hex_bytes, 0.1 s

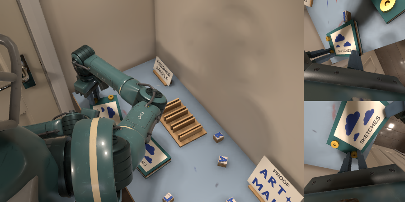R -248 940 823, 0 100 0, -52 0 -85, 18. L -225 940 697, 12 82 57, -23 58 -78, 0. Base. Camera 978, -3 76 65, 100 4 0

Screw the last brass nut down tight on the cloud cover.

7FE7FA8007F680180AB1A800800800800800800FFF800800800
